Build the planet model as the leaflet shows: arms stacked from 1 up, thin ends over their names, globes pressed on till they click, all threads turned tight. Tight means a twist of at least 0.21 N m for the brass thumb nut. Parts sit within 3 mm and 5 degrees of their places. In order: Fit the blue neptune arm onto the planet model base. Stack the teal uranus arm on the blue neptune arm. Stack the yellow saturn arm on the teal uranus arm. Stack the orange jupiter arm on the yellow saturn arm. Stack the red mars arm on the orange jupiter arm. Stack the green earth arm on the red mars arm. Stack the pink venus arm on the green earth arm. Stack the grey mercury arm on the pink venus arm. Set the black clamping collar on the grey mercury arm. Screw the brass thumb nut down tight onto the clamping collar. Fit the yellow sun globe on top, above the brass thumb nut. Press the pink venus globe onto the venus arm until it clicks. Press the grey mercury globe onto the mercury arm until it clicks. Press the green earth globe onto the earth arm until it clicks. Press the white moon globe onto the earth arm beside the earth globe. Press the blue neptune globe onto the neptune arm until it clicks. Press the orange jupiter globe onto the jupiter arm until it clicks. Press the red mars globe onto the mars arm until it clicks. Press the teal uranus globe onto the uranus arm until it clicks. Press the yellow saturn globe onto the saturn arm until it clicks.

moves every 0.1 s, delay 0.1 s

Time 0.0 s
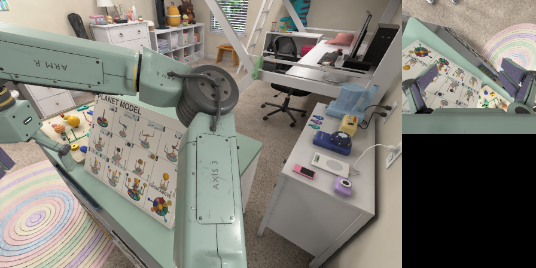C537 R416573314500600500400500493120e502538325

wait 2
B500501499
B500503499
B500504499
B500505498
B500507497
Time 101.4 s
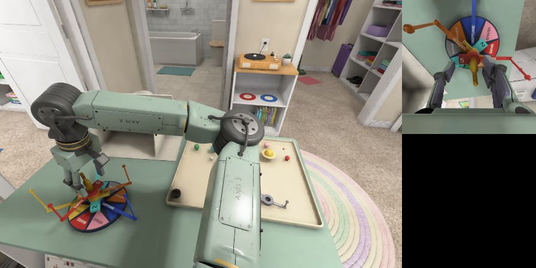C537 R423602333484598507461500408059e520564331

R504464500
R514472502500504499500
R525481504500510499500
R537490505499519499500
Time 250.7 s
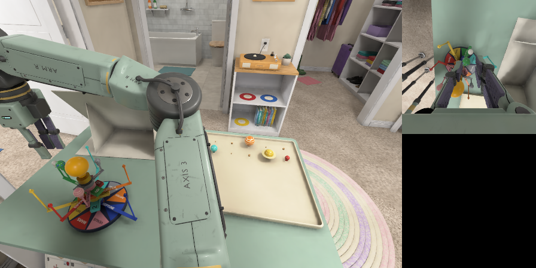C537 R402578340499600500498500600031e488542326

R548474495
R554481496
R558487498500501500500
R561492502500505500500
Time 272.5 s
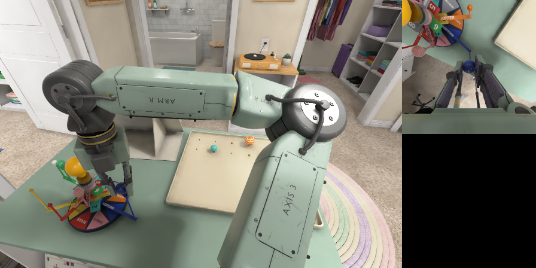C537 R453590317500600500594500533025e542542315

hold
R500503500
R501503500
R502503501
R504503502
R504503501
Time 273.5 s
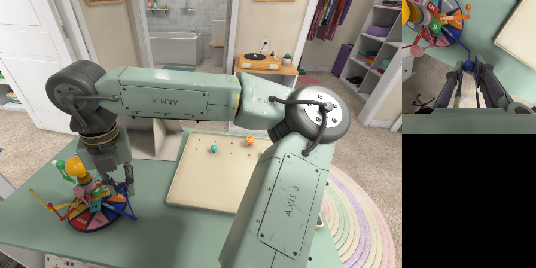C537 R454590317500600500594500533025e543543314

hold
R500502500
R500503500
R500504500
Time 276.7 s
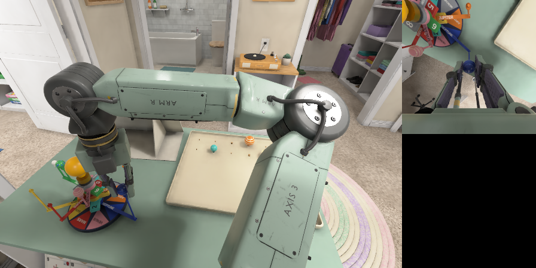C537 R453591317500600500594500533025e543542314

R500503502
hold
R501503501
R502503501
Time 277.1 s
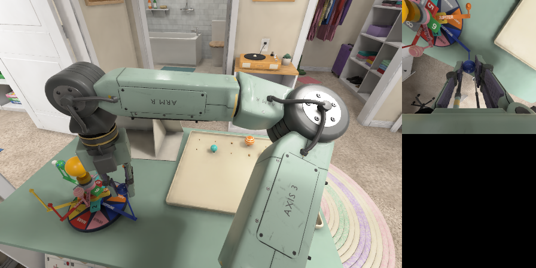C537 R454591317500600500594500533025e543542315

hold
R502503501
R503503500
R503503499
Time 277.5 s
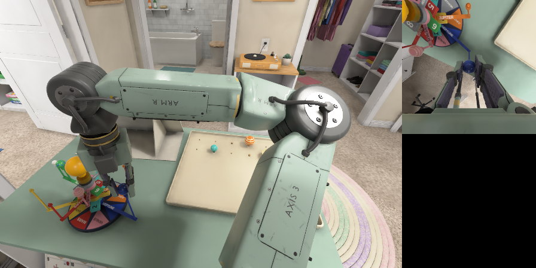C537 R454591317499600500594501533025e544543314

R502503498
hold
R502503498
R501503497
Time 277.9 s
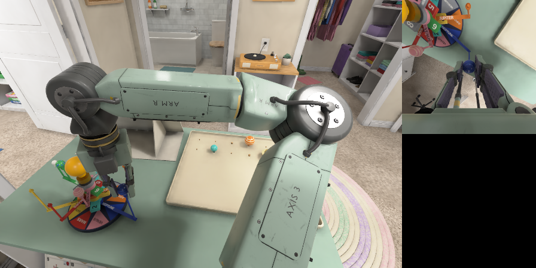C537 R454591317499600501594501533025e544543314

R501503497499500499500
R500503497
R499503497
hold
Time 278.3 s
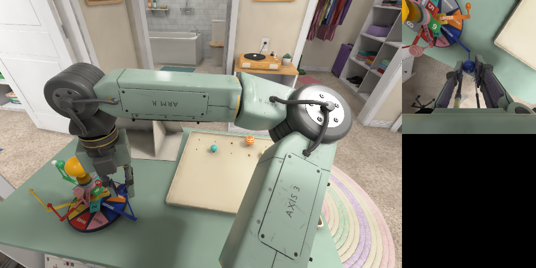C537 R454591317499600501595500533025e543542314

R498504498
R498503499
R498503500
R497503500
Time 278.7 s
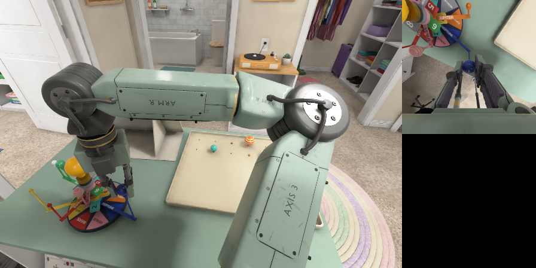C537 R453591317500600501595499533025e543542314

R497503501
R498503502
R498503503
R499503504
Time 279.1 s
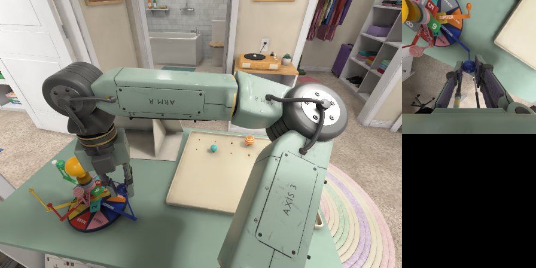C537 R453591317501600500594499533025e542542315

hold
R500503504
R500503505
R501503505
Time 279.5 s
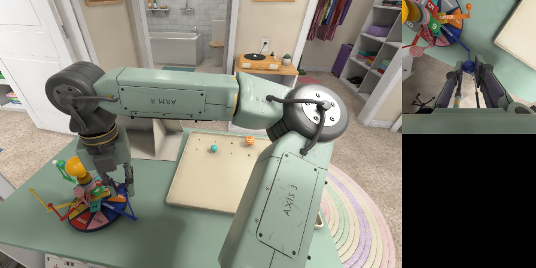C537 R453591318500600499594500533025e543542315

R502503504
R502503502
R502503501
R501503500
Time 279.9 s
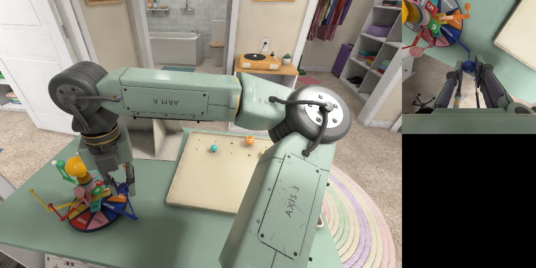C537 R454591318499600500594501533025e544543314

R501503499
R501503498
hold
hold
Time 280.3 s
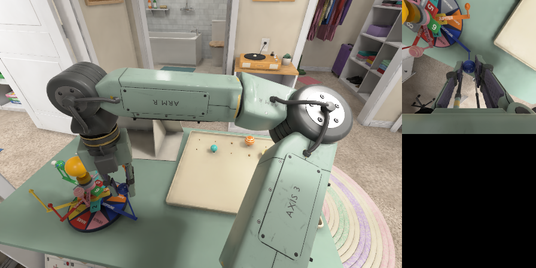C537 R454591317499600501595500533025e544542314

R502503499
R503503498
R502503497
R502503496
R503503496
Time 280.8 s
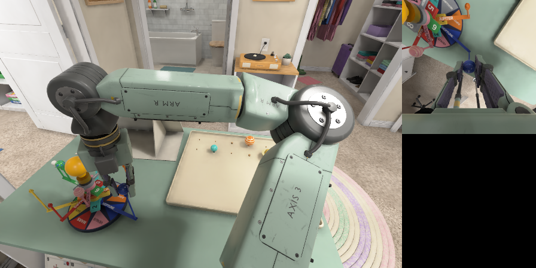C537 R454591317499600501595501533025e544542314

R503503495
R501503495
R500503498499500499500
R499504499500500500500
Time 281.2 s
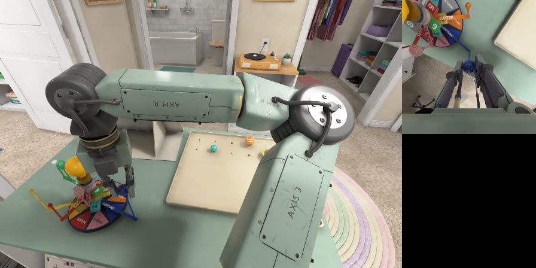C537 R454591317499600502595501532025e544542313

R500505499501500501500
R500505500501500501500
R499506500
R500500500
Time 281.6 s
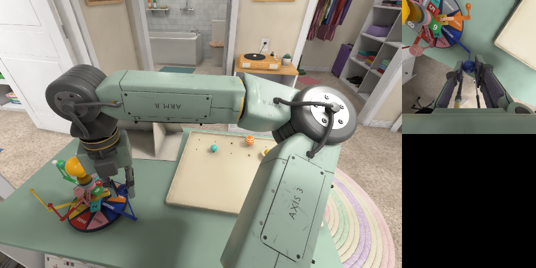C537 R454591317498600503595501532025e545542313

hold
hold
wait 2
R500503500e499506504
R500504500e500510506
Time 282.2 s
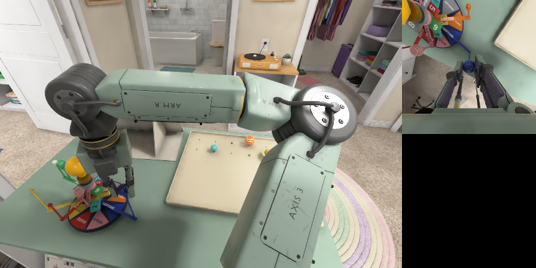C537 R454591317498600503595501532025e545542313

R500505500e498513508
Re498513508
R499505500
hold
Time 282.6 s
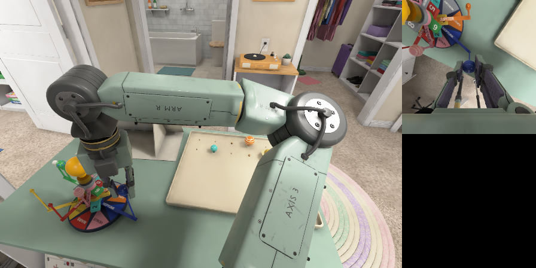C537 R454591317498600503595501532025e544546316

hold
R500506501
R500507501
R500508500
R500509500
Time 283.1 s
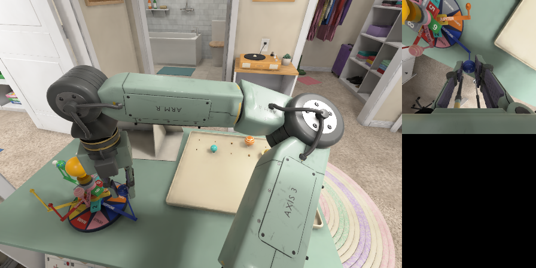C537 R454592317498600503595501532025e544547316

hold
hold
R500505501
R500502501499500499511
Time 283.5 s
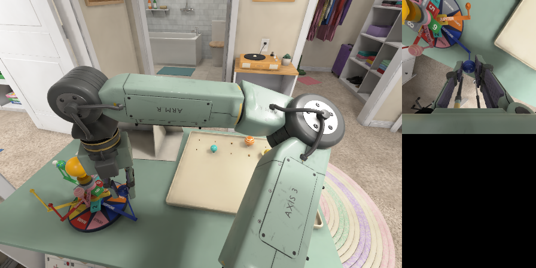C537 R454592317497600504595501532025e544547316

R500502500
R500502500500500500500
hold
hold
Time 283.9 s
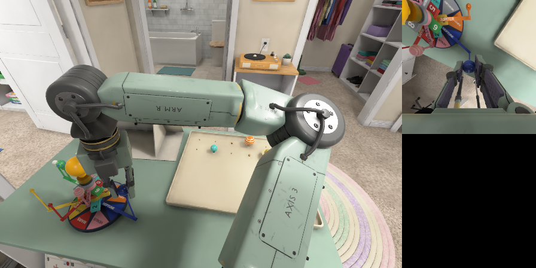C537 R454591317498600504595501532025e544547316

hold
hold
hold
hold
hold
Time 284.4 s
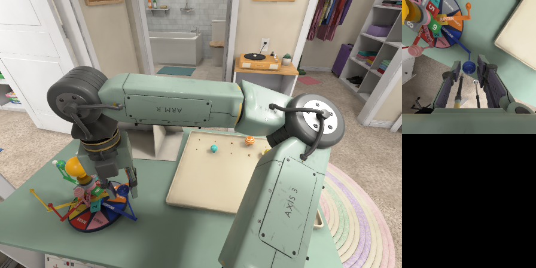C537 R454592317498600503595501532036e544547316

R500495500
R501489500
R502481502
R505476505500500500520
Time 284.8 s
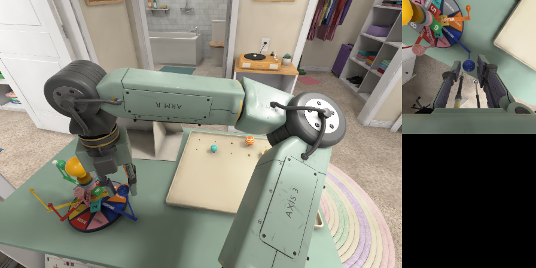C537 R454589317498600503595501532036e544546316

R513478512
R523484520
R534493529
R541500535499500499500
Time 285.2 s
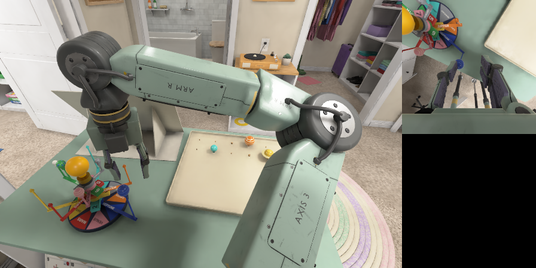C537 R461580323497600503595501532054e548545313

R544507538499499499500e527509481
R545511539e526508480
R546513539e523503478
R546515540500500499500e519502480
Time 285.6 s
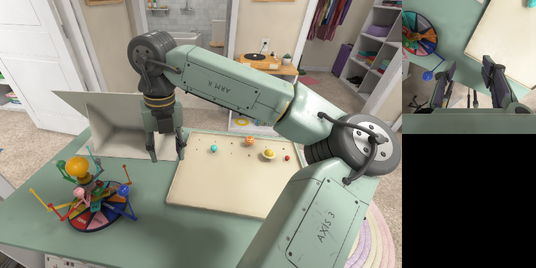C537 R481583340498600502594502533056e559550306

R545515539500499499500
R545516540e511504489
R544516539e507497490
R546515539501500499500
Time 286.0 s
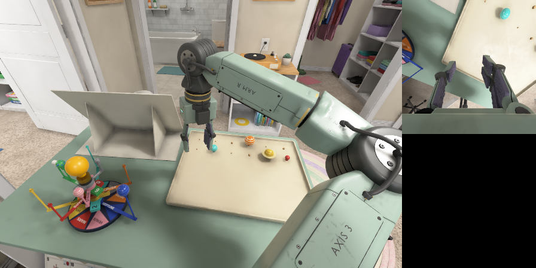C537 R500590357498600501594502534056e566552299

R546515540500499499500
R545515540
R544516539
R544516539501499498500
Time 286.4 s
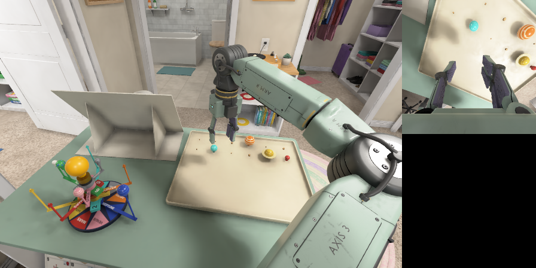C537 R520596373498600500594502535056e567555299

R545517540
R544517540
R539516536
R535516532
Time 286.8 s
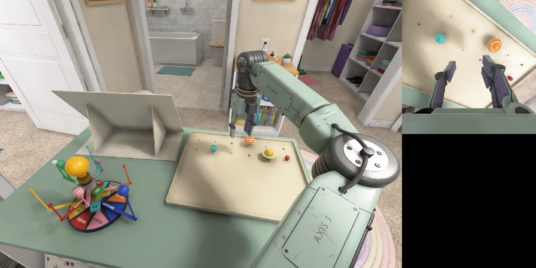C537 R539603390499600499593501536056e564560304

R529515527501500499500
R522513521
R512510513
R506508507
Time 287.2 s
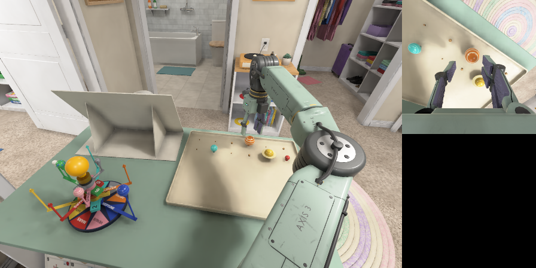C537 R550608399499600499593501536056e559563311

R502504504
R500501502
hold
hold
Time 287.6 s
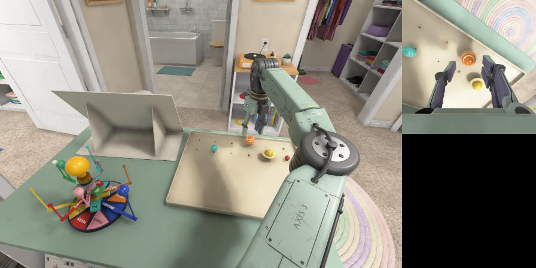C537 R552611401500600500593500536056e558564312

hold
R500503500
R500507500
R500514500
R499519500
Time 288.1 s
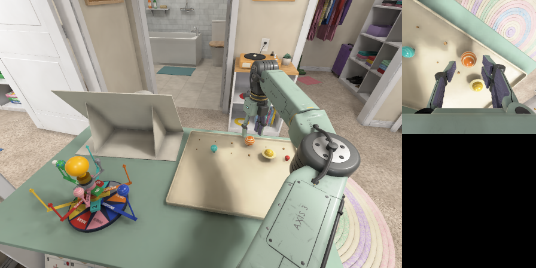C537 R552612401500600500593500536056e558565312

R499520500
R500518500
R500513500
R500508500
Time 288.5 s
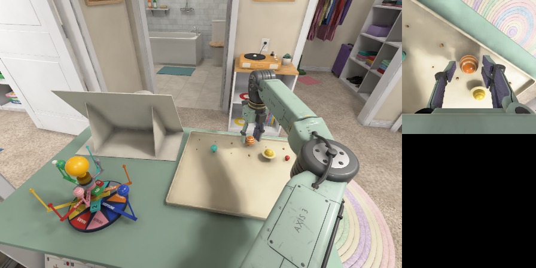C537 R552621401500600500593500536056e559569312

R500504500
hold
hold
R500499500500500500476
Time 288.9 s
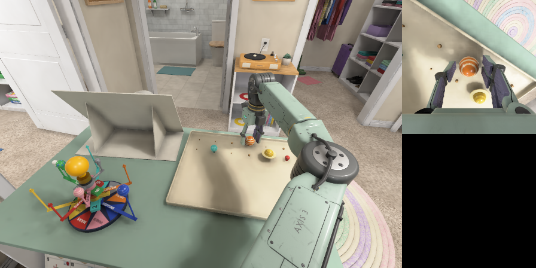C537 R552622401500600500593500536056e560570311

hold
hold
hold
hold
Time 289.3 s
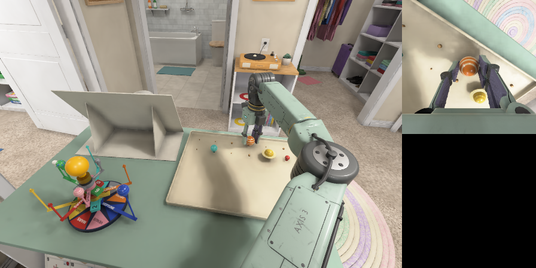C537 R552622401500600500593500536040e560570311

hold
hold
R500500500500500500490
hold
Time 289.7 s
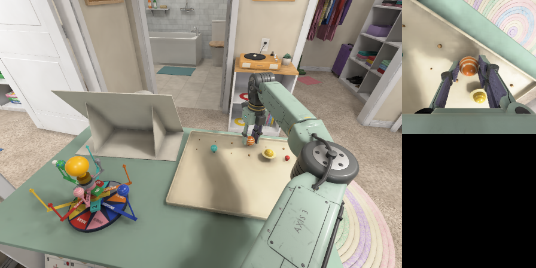C537 R552622401500600500593500536039e560570311

hold
hold
hold
R500496500
R499490499
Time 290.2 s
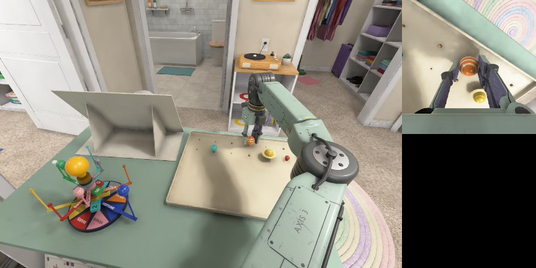C537 R552622401500600500593500536039e560570311

R497484497
R493481492
R486480484
R478480476
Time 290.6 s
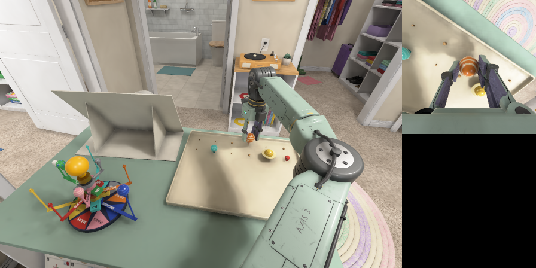C537 R550616400500600501593500536039e560567310

R470480468
R463480463
R460481462
R458483463
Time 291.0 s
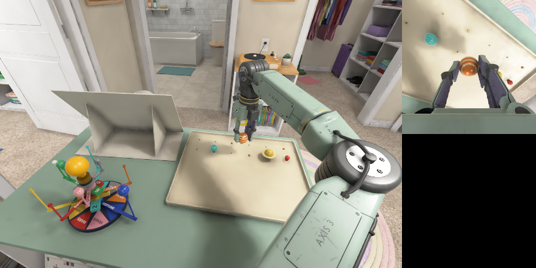C537 R538607387501600501593499536039e567562302

R456483463e504492492
R456484465499501501500
R453484466
R452484467
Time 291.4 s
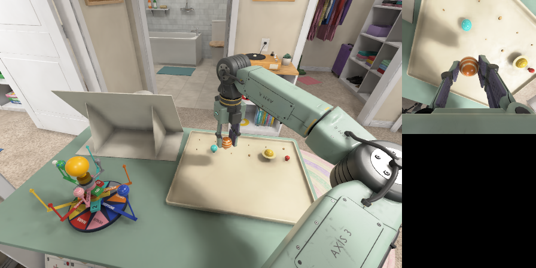C537 R520600371501600501594499535039e569558297

R450484469499501500500
R450484470
R449484472
R448484474
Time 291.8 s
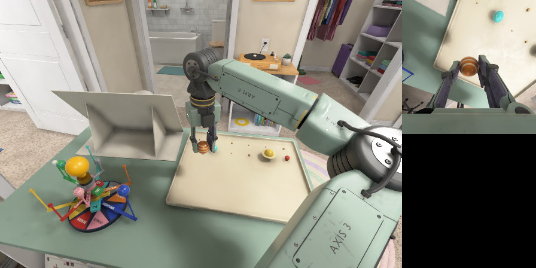C537 R499594358501600501594499534039e565551299

R448485477499501501500
R448485478
R446485479
R447486481e466487520
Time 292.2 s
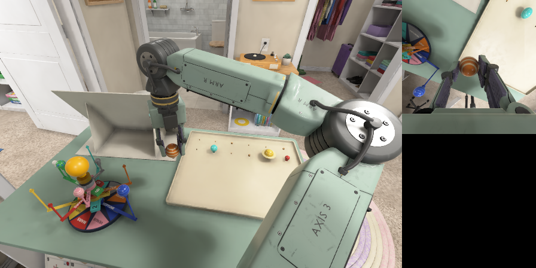C537 R477587347501600500594499533039e555543306

R451489484e466501525
R455491486e467503523
R463495489e471498516
R473497492e479495509
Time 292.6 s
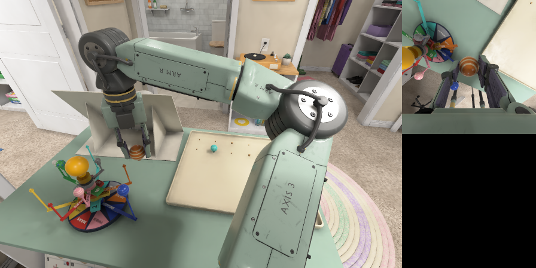C537 R455582340500600500594500533039e540540315

R482500496
R489503498
R495503499
hold
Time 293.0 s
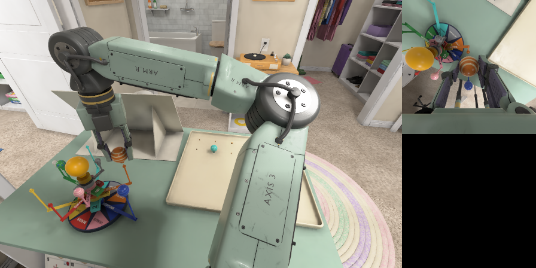C537 R447581337500600500594500533039e533539318

hold
hold
hold
R499501503
R498503506
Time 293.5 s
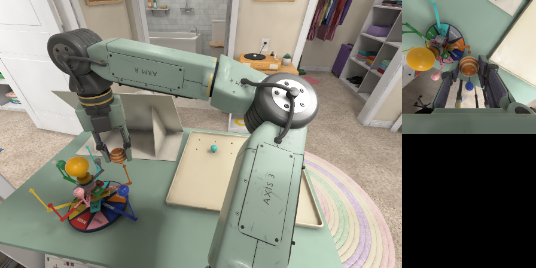C537 R446582337500600500594500533039e533539318

R498507508
R498510508
R499512505
R499510502
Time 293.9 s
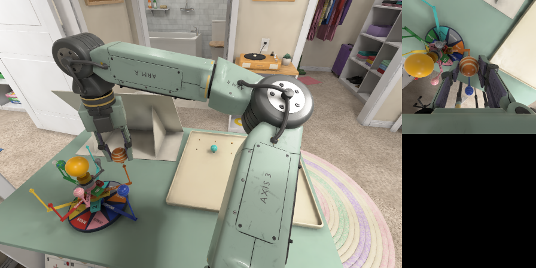C537 R446584340500600500594500533039e532541320

R500509500
R500508500
R500508500
R500508500
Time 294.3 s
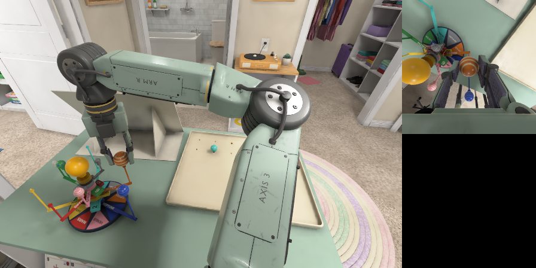C537 R445589341500600500594500533039e532542320

R500509500
R500511500
hold
hold
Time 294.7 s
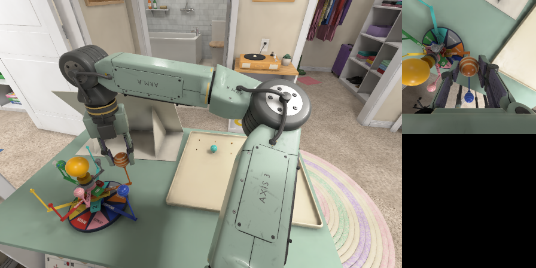C537 R445589341500600500594500533039e532543321

R500505500
R500501500500500499511
hold
R500500499
hold
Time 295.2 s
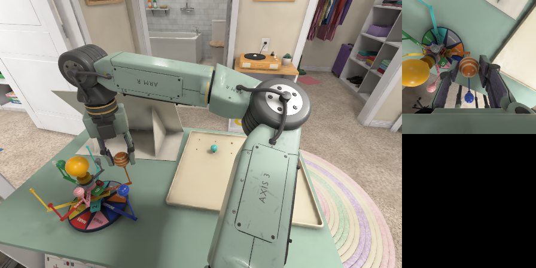C537 R445589341500600500594499533046e532542320

hold
hold
R500494500
R500488500
